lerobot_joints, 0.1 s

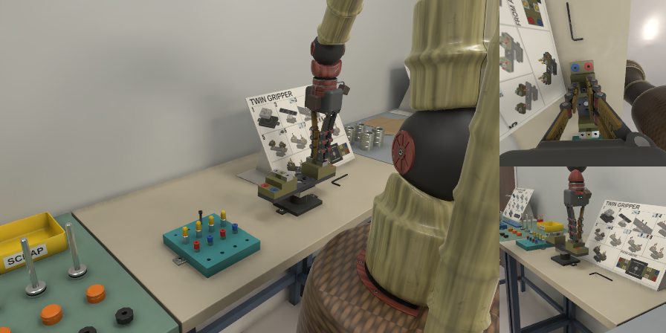R joints 48 13 32 90 0 43 -124, 410 -415 139, 1 0 -100, -97 24 -1, 16. Torso joints 262. Camera -35 507 504, 55 -74 -38, -80 -60 1
{"j1.pos": 47.7, "j2.pos": 13.1, "j3.pos": 32.5, "j4.pos": 90.5, "j5.pos": 0.3, "j6.pos": 43.3, "j7.pos": -124.3, "grip.pos": 12, "t1.pos": 262.5}

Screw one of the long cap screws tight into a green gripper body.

{"j1.pos": 47.5, "j2.pos": 13.3, "j3.pos": 32.4, "j4.pos": 90.3, "j5.pos": -0.3, "j6.pos": 43.5, "j7.pos": -134.1, "grip.pos": 0, "t1.pos": 262.5}
